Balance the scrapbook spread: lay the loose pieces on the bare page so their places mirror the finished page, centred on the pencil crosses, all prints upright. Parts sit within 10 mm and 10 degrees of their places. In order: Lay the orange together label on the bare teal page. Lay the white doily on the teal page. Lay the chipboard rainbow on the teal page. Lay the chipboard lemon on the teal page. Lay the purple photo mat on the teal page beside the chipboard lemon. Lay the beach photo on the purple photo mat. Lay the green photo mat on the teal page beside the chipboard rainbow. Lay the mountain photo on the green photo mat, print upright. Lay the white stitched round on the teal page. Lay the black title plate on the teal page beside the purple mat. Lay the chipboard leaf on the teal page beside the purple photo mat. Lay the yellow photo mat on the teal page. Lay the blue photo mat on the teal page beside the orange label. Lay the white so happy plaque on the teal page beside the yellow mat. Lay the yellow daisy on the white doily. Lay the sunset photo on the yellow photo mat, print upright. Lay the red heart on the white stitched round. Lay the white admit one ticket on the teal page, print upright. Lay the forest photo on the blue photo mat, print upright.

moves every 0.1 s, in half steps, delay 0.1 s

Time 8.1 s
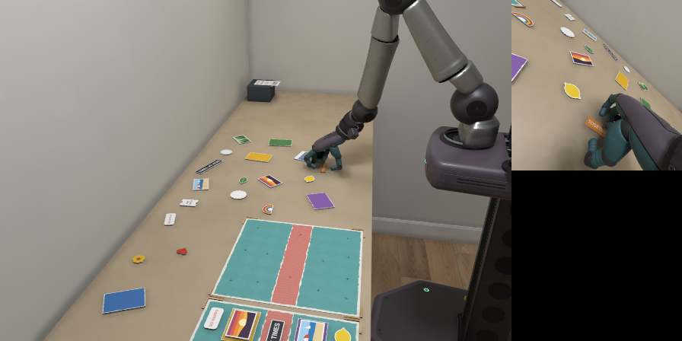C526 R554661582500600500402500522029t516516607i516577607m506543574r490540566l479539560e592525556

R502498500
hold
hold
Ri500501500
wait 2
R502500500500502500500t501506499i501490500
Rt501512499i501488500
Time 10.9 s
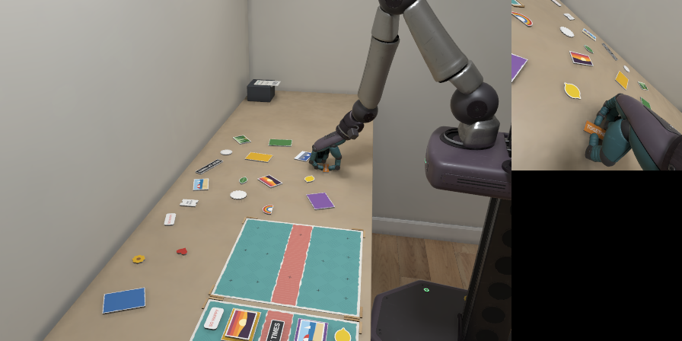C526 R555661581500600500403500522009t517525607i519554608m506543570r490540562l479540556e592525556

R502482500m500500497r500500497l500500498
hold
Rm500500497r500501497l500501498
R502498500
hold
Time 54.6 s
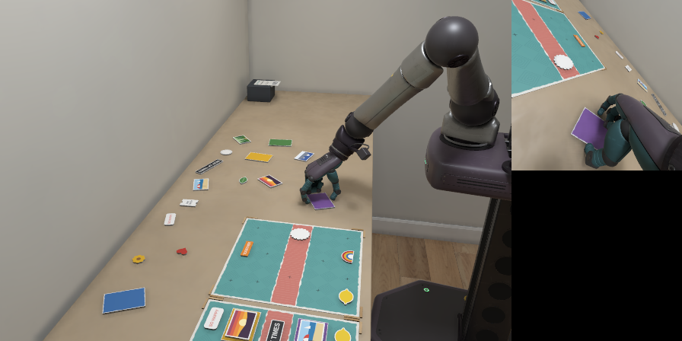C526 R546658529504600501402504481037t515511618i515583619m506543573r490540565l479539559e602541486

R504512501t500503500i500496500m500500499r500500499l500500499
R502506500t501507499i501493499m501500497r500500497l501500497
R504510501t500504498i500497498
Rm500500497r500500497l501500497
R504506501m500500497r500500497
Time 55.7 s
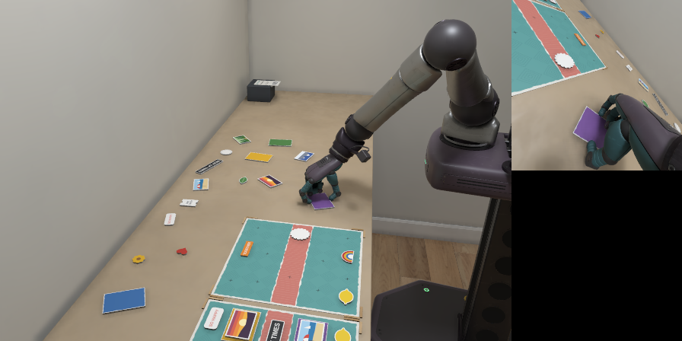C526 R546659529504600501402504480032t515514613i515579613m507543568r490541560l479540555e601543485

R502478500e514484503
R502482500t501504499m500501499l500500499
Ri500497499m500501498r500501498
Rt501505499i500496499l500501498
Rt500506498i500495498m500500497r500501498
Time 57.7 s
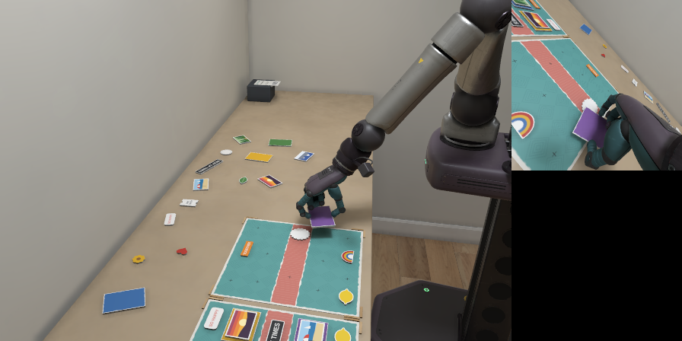C526 R541650492505600501400505497033t515515611i515579612m507545563r489543556l478542551e618525493

R484500368500518500500e451516514
R485504348500520500500e458536479
R483510337498522500500
R483514333498522500500
R484518343498520500500
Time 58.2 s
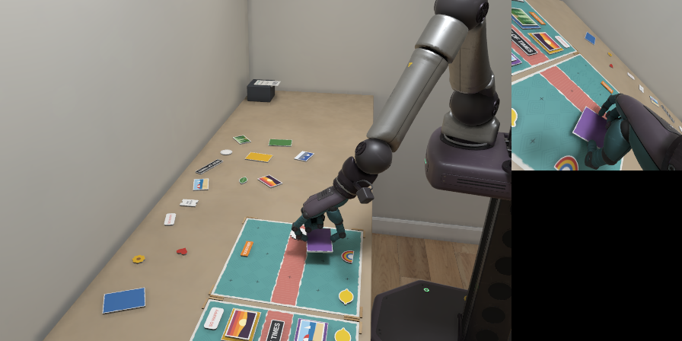C526 R537650464504600500401504509033t515515611i515579612m507545563r489543556l478542551e608528497

R487520365500518500500
R491520399500514500500
R494522434
R496522466
R499524487
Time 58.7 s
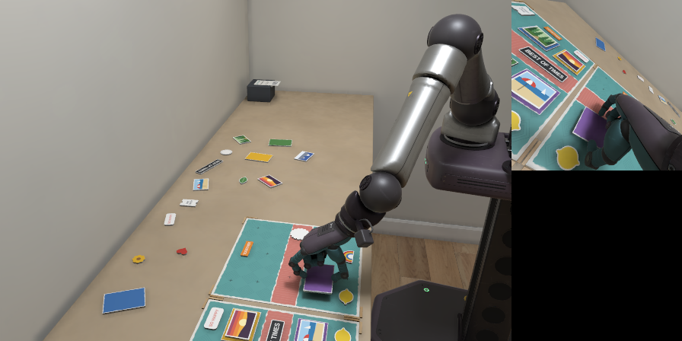C526 R534654438505600500402505521033t515515611i515579612m507545563r489543556l478542551e603541485

R500522498
R502516500
R502510500t500503499i501497499
Rt501500500i500499500
R502498500t500498503i500502504
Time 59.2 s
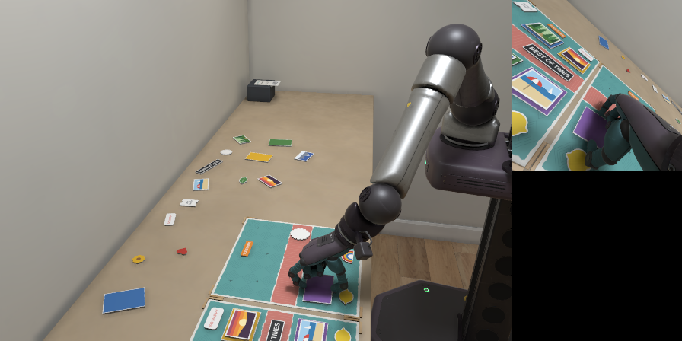C526 R534658437504600499402505522033t515515611i515579612m507545563r489543556l478542551e602545483

R502492500
R501490502
Rt500499502
Rt500498501i500501500m500499505r500498503l501499504
Ri500502500m500498507r501497504l500499503
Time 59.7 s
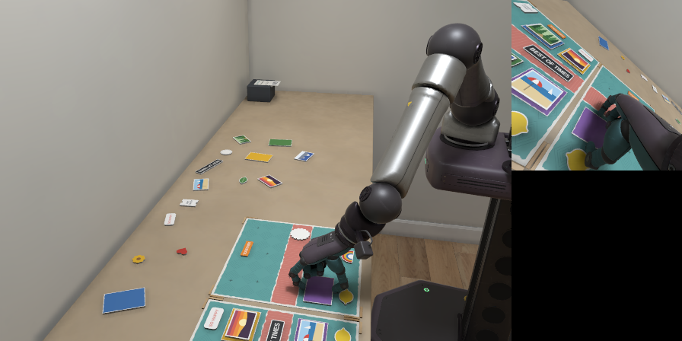C526 R534658437504600499402504521036t515512614i515581616m507545563r489543556l478542551e602544483

R502498500m500499508r500499505l501498506
Rt500499499m500500506r500499503l500500503
R502496500i500501500m500500505l500500503
R502490500t500499500r500500502l500500502
R501480502t500502496i500497494r500500505l501499503
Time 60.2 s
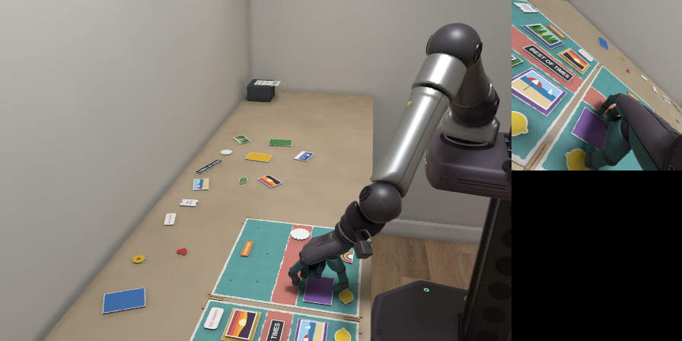C526 R534658437504600499402505521038t515511615i515583615m507544572r490540561l478540557e602544483

R498470508t500502500i500498500r500500504
R491464518500500502500t500506499i500495500m500500498r500500501l501500500
R474464545500498502500t500501499i500499500m499500500r500500501l501500500
R456468576500496502500t500503499i501496497r500500499
R434472607500494502500t500504499i501495497m500500497r500500497l500500498
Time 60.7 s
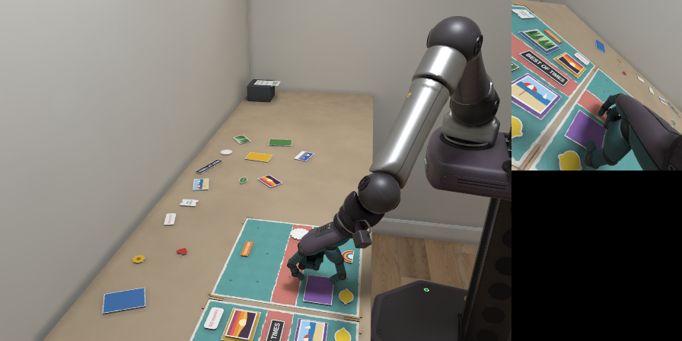C526 R532652439504600499402504521032t515515613i515579614m506543573r490540565l479539559e603540486

R422476629500492502500t500499497i500501498m500500501r500500501l500500501e461470573
R415480641500490502500t500499499i500502500m500500501r500500501l500500501
R412482645500490502500t500497498i499504499
R412486645500490502500m500500501r500500501
R412488643501490502500
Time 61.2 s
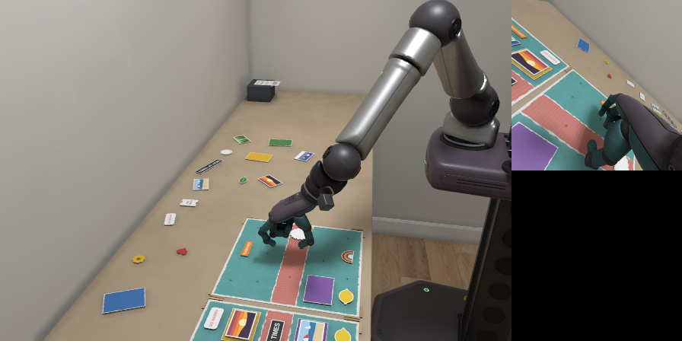C526 R517648463503600499401503516032t515515611i516579611m506543574r490540565l479539560e596534500

R414492645501490502500
R414496645500490502500
R411498647500490502500
R412502645500490502500
R412504645500490502500
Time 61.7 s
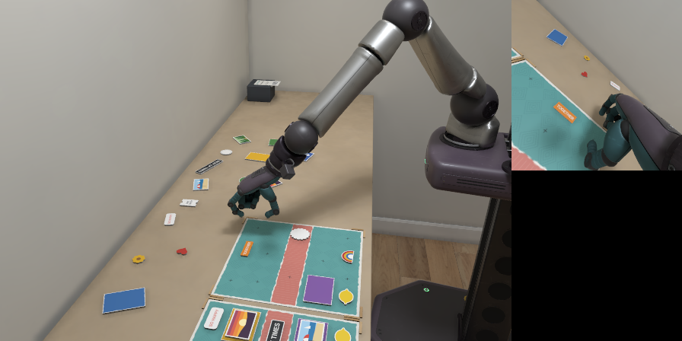C526 R498647493502600499400502509033t515514610i515580610m506543574r490540566l479539560e585534518

R412506645500490502500
R412508645500490502500
R411510647500488502500
R414512645500490502500e461582645
R414514645500490502500
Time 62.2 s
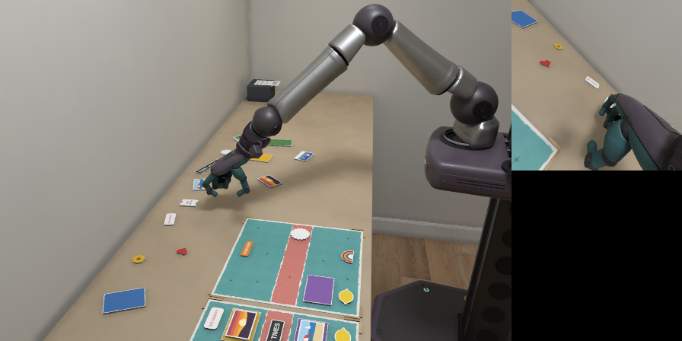C526 R479649522502600500400502501033t515514610i515580610m506543574r490540566l479539560e574543545

R418516638501490504500
R422518631501490504500
R437520610
R451522587500494502500
R471522557
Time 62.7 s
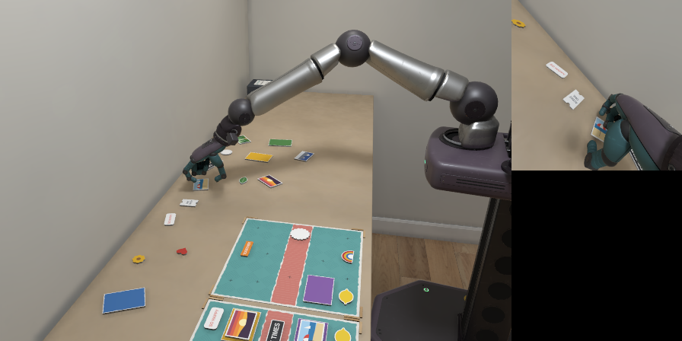C526 R462652549500600500400500494033t515514610i515580610m506543574r490540566l479539560e569562568

R484520531
R494514515
R499506504
hold
hold
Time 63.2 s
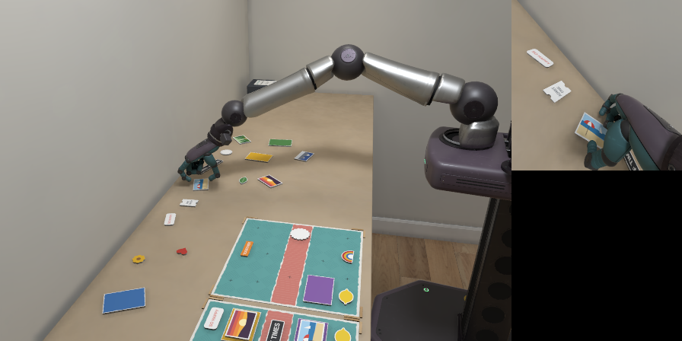C526 R458656556500600500400500493033t515514610i515580610m506543574r490540566l479539560e567571572

hold
hold
hold
R504496499
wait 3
R502508500
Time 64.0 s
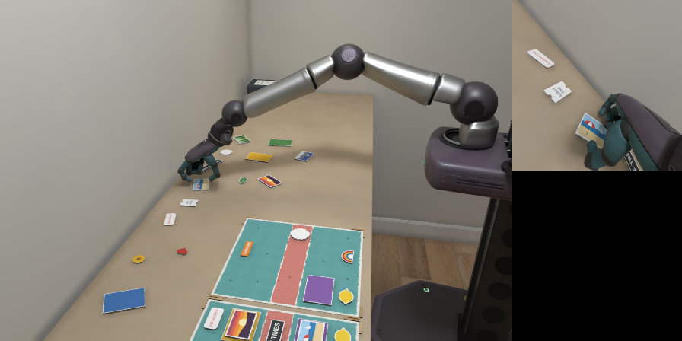C526 R458656556500600500400500493033t515514610i515580610m506543574r490540566l479539560e567571571

R501518502500498500500
R501524502
R501522502t500502498i500499499
R504518501t500502500i500497499m500500499r500500499l500500499
R504512501t501504497i501496497m501500500r500501500l500499500
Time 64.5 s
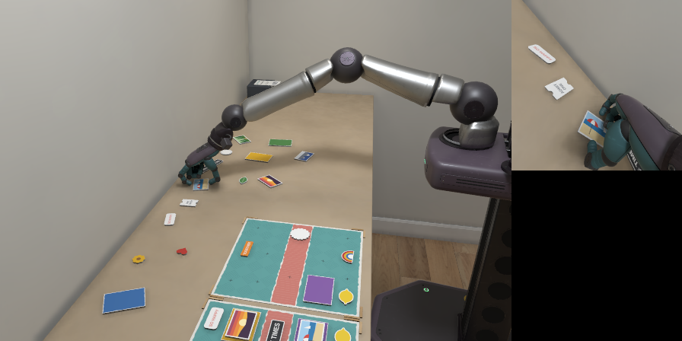C526 R458660556500600500400500492032t515515609i515579610m506543574r490540566l479539560e566573572

Rt501508498i501496499r500501500
R502504500t500502499i500499500m500500499r500500499l501500500
Rt501505499i501495499m500500497r500500497l501501498
Rt500503499
Rm500500497r500500497l500500497
Rt500504499m500500497r500500497l500500498
R504496501m500500497l500500498
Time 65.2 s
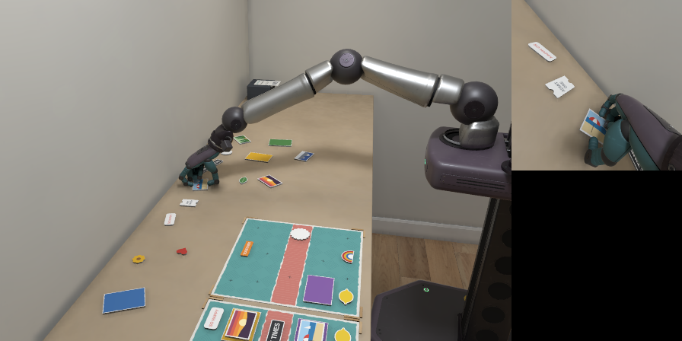C526 R458661556500600500400500492025t516519607i517575607m506543571r490541563l479539557e566574571

R504490501r500501498l500501498
R504482501m500501498
R502476500
hold
Rt500506499i500495499m500500498r500501498l500501498
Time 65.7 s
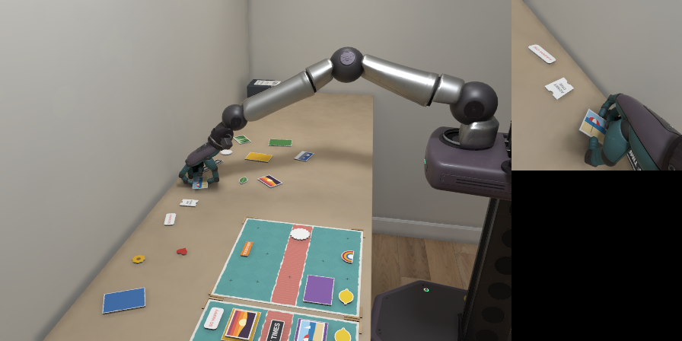C526 R458659556500600500400500492026t516519607i517575608m506544567r490541560l478540555e567573572

Ri501494498
Rt501507498i501493498m500500497r500501497l500501498
hold
hold
R508486494
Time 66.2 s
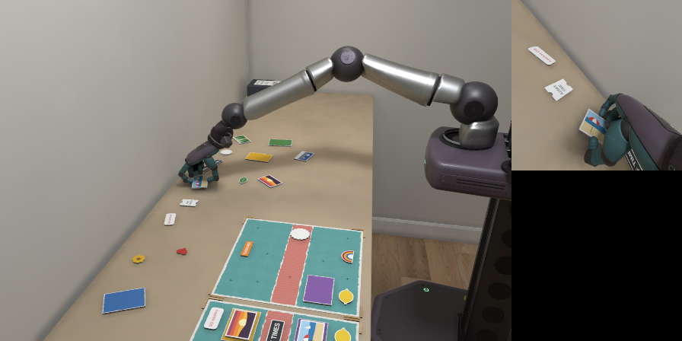C526 R458658556500600500400500492025t517519607i517575608m507544564r490542557l478541552e567572572

R512476485500502500500m500501499r499501499l500500499
R529468458
R547468429500506500500
R567472397500508500500e518404438
R580474378500510500500
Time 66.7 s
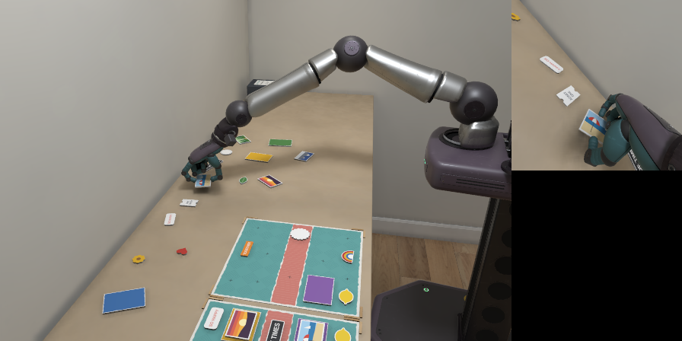C526 R463654549500600500400500494026t517519607i517575608m506545563r489543556l478542551e568565569

R587478367500510500500
R590482364500510500500
R590484364500510500500
R590486364500510500500
R590488364500510500500
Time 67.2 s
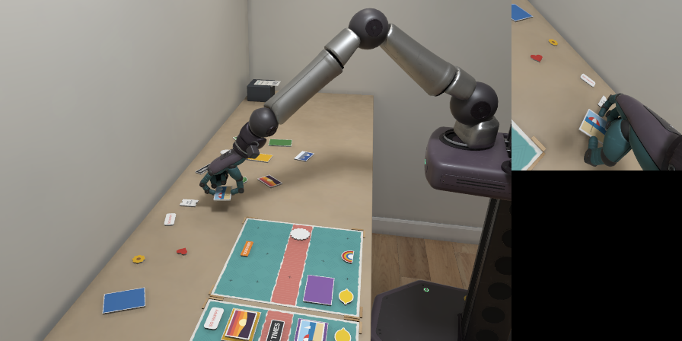C526 R480650521500600500400500500026t517519607i517575608m506545563r489543556l478541551e573544546

R591492362500512500500
R591496362500512500500
R591498362500512500500e557482374
R591500362500510500500e557488389
R591502362500510500500e557496399
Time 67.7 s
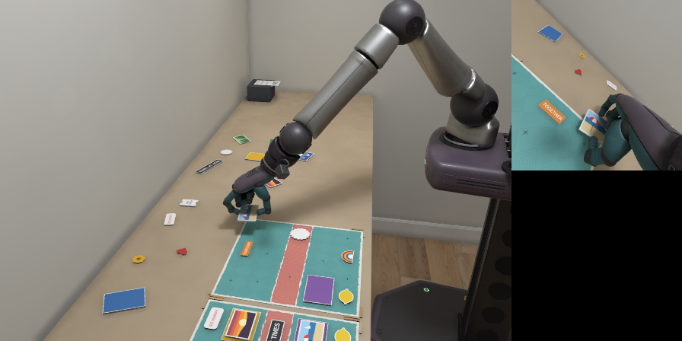C526 R498649493500600500400500508026t517519607i517575608m506545563r489543556l478541551e585536516

R591506360500510500500e558504403
R589508360500510500500e558510409
R591510362500510500500
R589510362500510500500
R588512363500510500500
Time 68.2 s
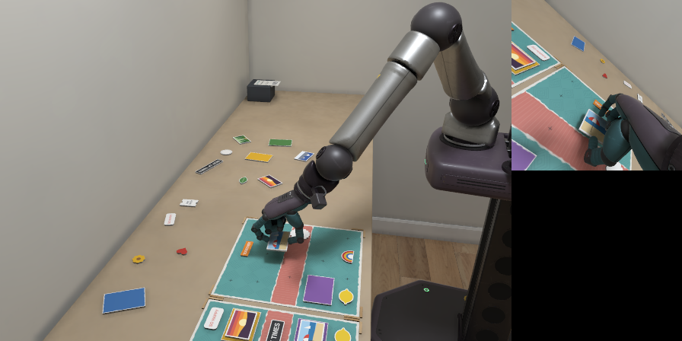C526 R516651465499600500401499515026t517519607i517575608m506545563r489543556l478541551e597536497

R587514367500510498500
R577516381500508498500
R566516403500506500500
R545516435500504500500
R528518462
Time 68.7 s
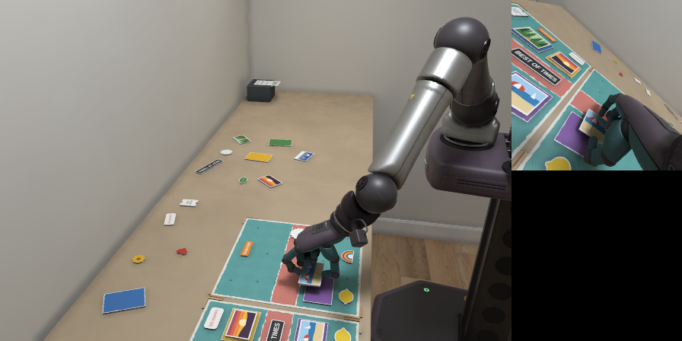C526 R532654440500600500402500521026t517519607i517575608m506545563r489543556l478541551e605541483

R513522483498502500500
R506522493
R502518499
R502514500500500500500t500505499i501495498
Rt500502500i500498500
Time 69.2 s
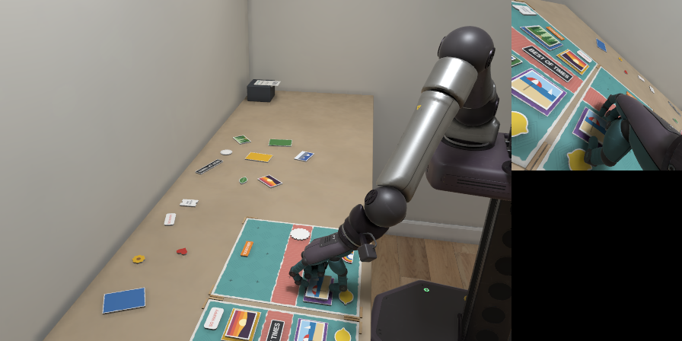C526 R534658436500600500403500522026t517519607i517575608m506545563r489543556l478541551e607545479

Rt500499500i500501500
Rt500497500i500503500
hold
Rm500500501r500499501l500500501
Rt499499500i499501500m500499505r500498504
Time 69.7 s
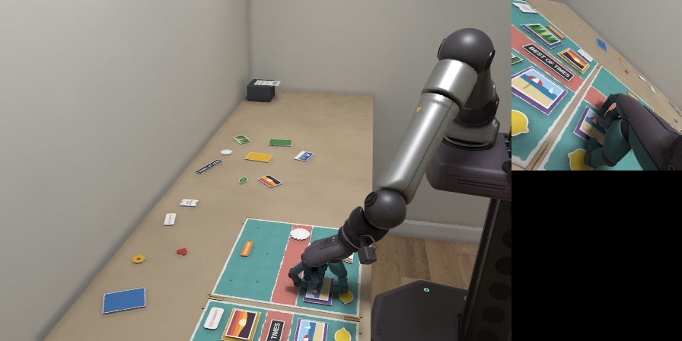C526 R534659436500600500403500522030t517517607i517578608m506545563r489543556l478541551e607546479

R501496502m500500506r500497506l501498505
R501494502m500500506r500499504l501499503
Rm500500505
Rm500499505r500500502l501498503
Rl501498503
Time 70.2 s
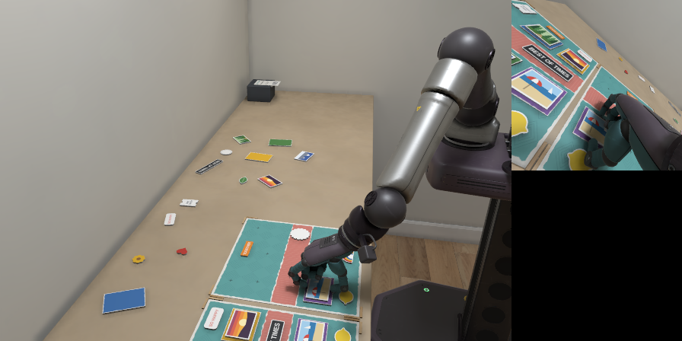C526 R534659437500600500403500522030t516516607i516578608m506545571r490541562l478540555e607546479

hold
Rr500500502l500500502
Rr500500502
Rm500500501
Rr500500501l500501501
hold
R500498502
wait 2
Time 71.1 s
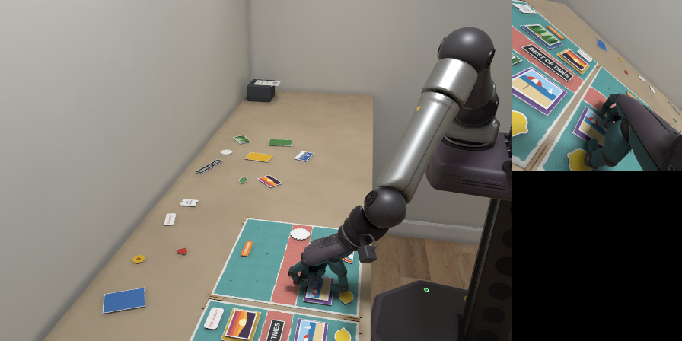C526 R534659437500600500403500522030t516516607i516578608m506544575r490540566l478539560e607545479

R501494502
R501488502t500498502i500501502
R502478509500502500500
R501472521500504500500t499496505i499505507
R499470553500512500500t499492510i499507510
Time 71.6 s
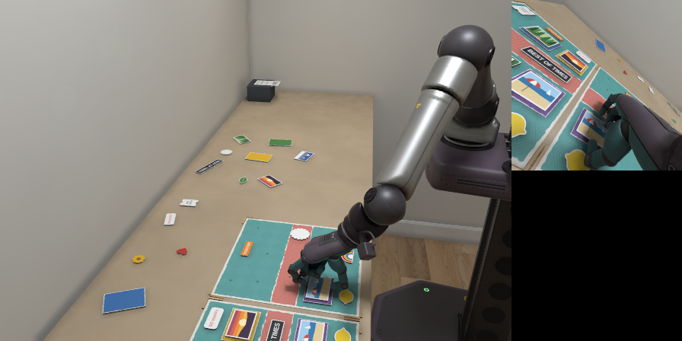C526 R534657437500600500403500523032t516515609i516579610m506544575r490540566l478539560e607545480

R496468590498518500500t499495507i499505507
R494470629498526500500t500496506i500503505
R492472653498532500500e501446552
R493476667498536500500
R492478671498536500500t500499501
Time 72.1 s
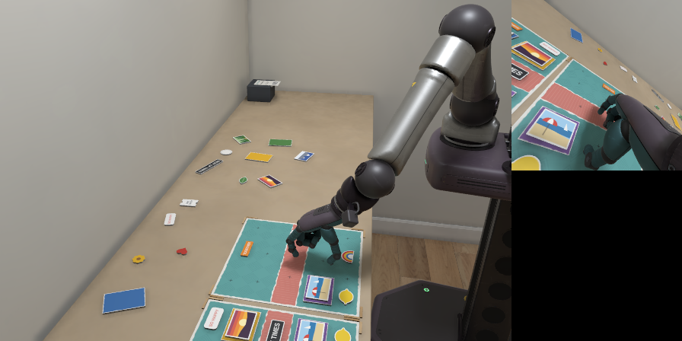C526 R532651458500600499407501537042t515508618i515587620m506544575r490540566l478539560e608536486

R491480675500536500500
R491480673500536498500
R493482674500536498500
R493484674499536498500
R493488674500536500500
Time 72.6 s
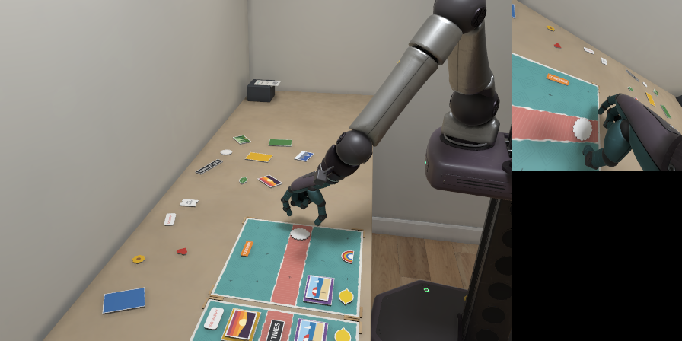C526 R530647493501600498420502560043t515507619i515586620m506544575r490540566l478539560e608527497

R493490674500538500500
R493492674500538500500e470490554
R493494674498538500500
R491496673498536500500
R493498674500536498500
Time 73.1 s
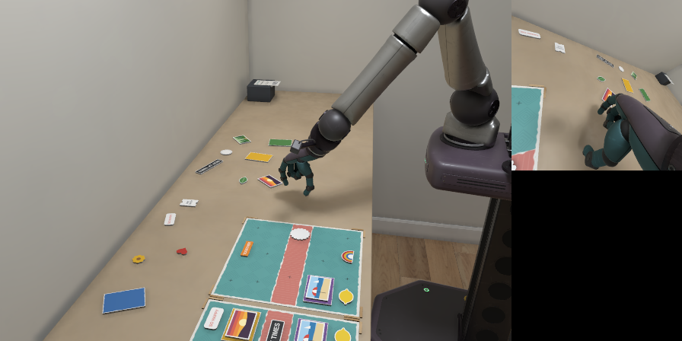C526 R528646529500600497438503578043t515507619i515586620m506544575r490540566l478539560e603524508

R493498674500536498500
R493500674500536500500
R493502674500536500500
R491504673500536500500
R491506673500536500500
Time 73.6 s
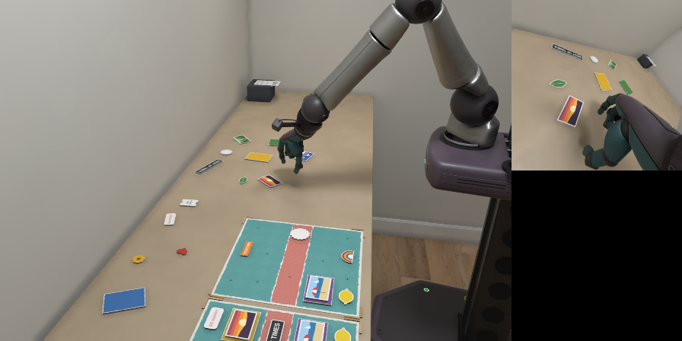C526 R526646564500600496460504591043t515507619i515586620m506544575r490540566l478539560e594525521

R493508674500536500500e450528591
R494508672500536500500
R494508672500536500500
R493510674500536500500
R492510671500536500500
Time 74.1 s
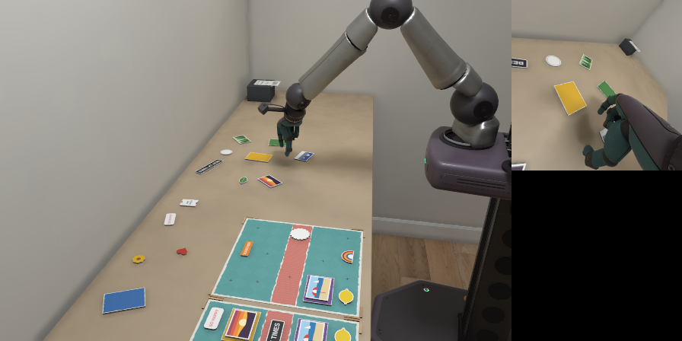C526 R523648599500600496484504599043t515507619i515586620m506544575r490540566l478539560e584531539

R493512665500536500500
R494512653500532500500
R497514627500528500500
R498516598500520500500
R498516564500514500500
